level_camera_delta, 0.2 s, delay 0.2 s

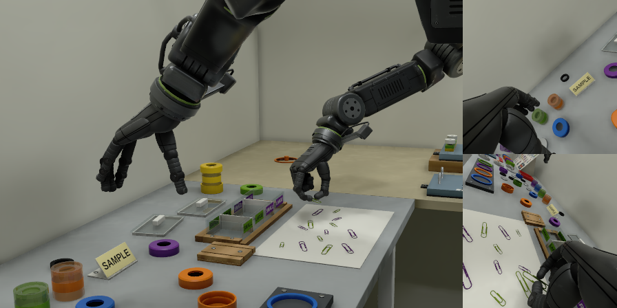R 151 342 1197, 5 98 -18, -91 -3 -42, 0, tips 15 29 90, 15 47 92, 6 37 55, -8 35 49, -18 34 45. L -117 203 813, 0 100 0, 92 0 -39, 81, tips 13 10 103, 18 -89 104, 3 -90 105, -11 -90 102, -24 -88 86. Camera 385, -1 20 98, 100 3 0

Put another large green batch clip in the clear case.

R389501483500521501499t500504498i501496498m500500500r500500501l500500501 L500500500500500500500
